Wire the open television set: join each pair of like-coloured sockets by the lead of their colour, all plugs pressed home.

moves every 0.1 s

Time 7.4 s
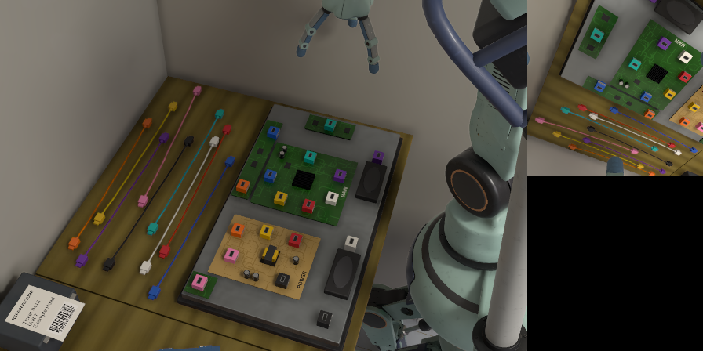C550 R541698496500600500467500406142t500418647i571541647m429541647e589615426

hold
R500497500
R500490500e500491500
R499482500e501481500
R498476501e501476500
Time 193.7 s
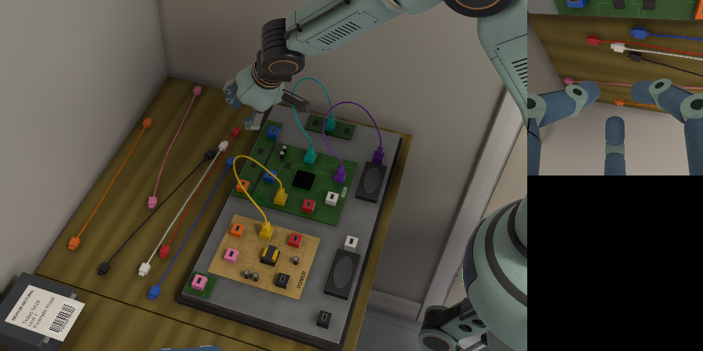C550 R493727483477590538423507437031t500477647i520512647m480512647e572618433

R478517538516488477500
R480525533515489476500
R484534524513490476500
R489540515512490474500
R492544508511489473500
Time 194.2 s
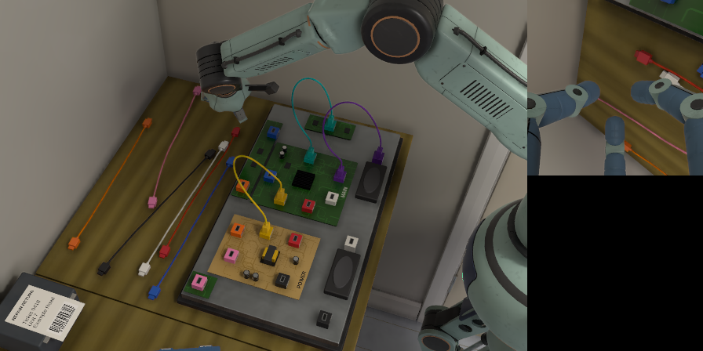C550 R485740500508581558452554431031t500477647i520512647m480512647e551644439

R495545505511491474500
R497546505512492475500
R499543507510494480500
R500538506506497488500
R501525505503500495500
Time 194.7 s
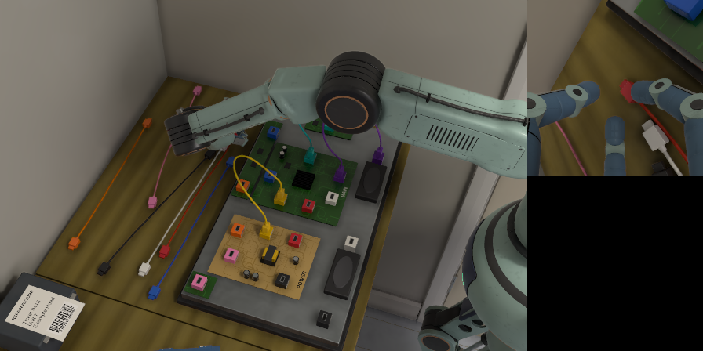C550 R485762504529562573487578439031t500477647i520512647m480512647e539678438

R501511502
hold
hold
R500501500t500501500i499499500m502499500
R500505499t500505500i495497500m505497500
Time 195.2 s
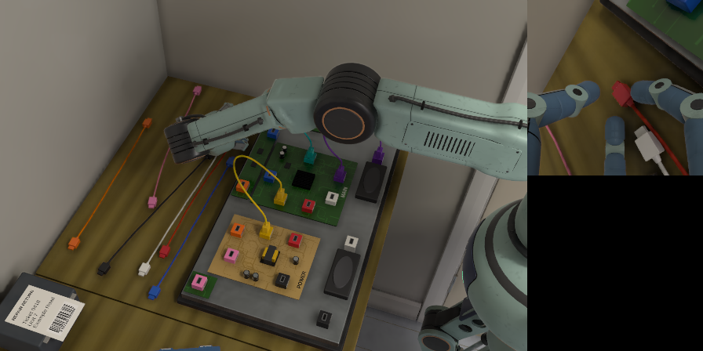C550 R485765504530561573487579440031t500477647i520512647m480512647e538682438

R501509497
R500509497t500505500i495497500m505497500
R500508499t500505500i495497499m505497499
R500507500t500505500i495497500m505497500
R501506501t500505500i495497500m505499500
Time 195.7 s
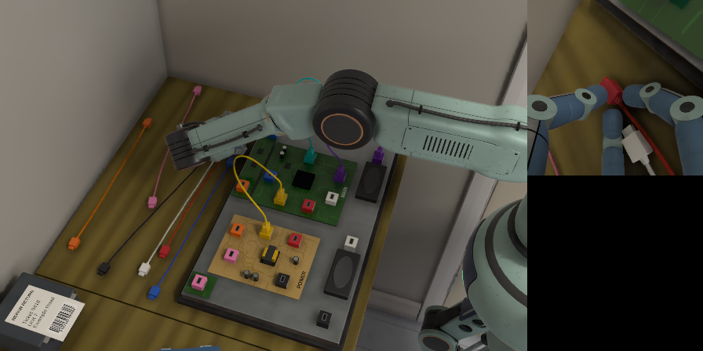C550 R485769503530561573487579440013t500485647i513507646m487504646e538685437

R501505501t500505500i496498500m504501501
R501505501t500505500i495499500m504501501
R501505501t500505500i495499500m504501501
Rt500501500m502503501
R501505501t500502499i498502500
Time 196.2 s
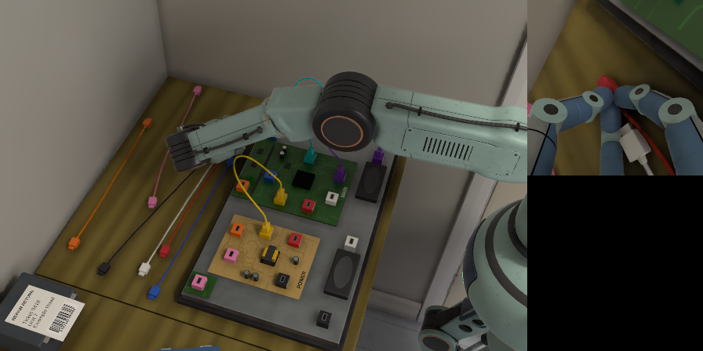C550 R485770503530561573487579440003t500489648i509502647m492500646e538686437

Rt500508496i492498496m508500497
R501504501i491498496
R501503501m508500497
R501500501
R501497501
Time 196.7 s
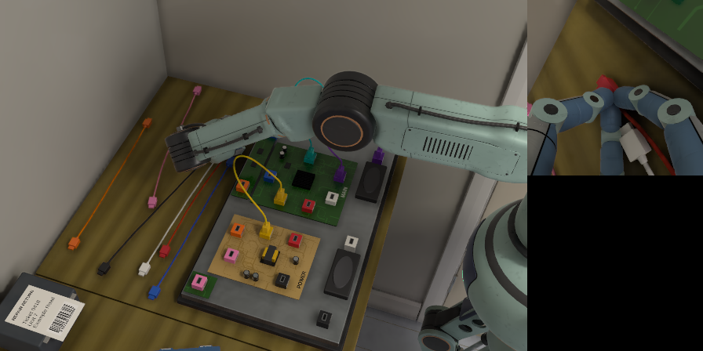C550 R485770503530561573487579440001t500490647i508503647m492501646e538686437

R501494501
R500490501
R500485501m508498496
R500483500
R500489500
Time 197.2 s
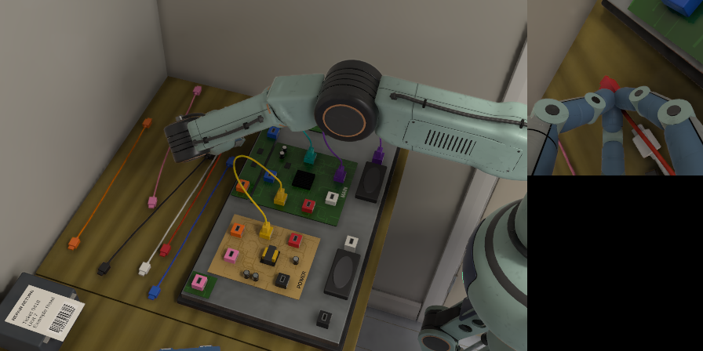C550 R485763503530561573487579440000t500492646i508503647m493502646e538680437

R500497500
hold
hold
R505489490495501504500
R510478479490502508500
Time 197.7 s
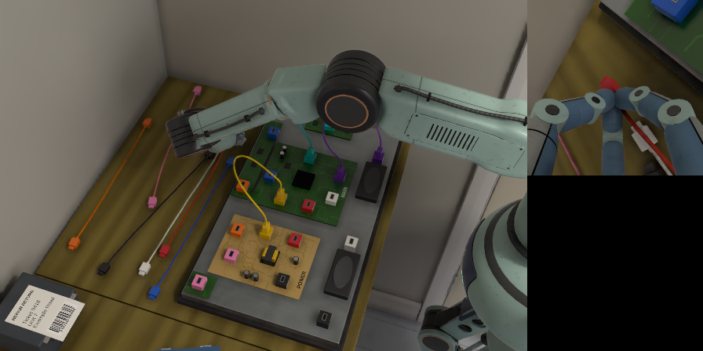C550 R486760501528566570484575436000t500492646i508503647m493502646e539675437

R515471470486505514500
R519473465484509519500
R520472463483512521500
R520473462483513522500
R519475463484514522500
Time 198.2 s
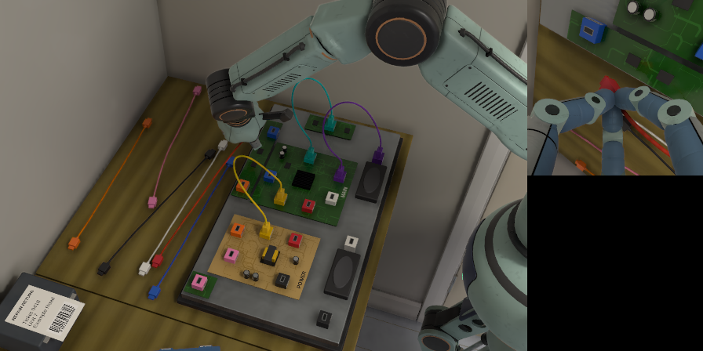C550 R496746481509589544449542425000t500492646i508503647m493502646e553638434

R518476464484516522500
R518476464485517521500
R518477464486517521500
R518478463486518520500
R519478462486519520500
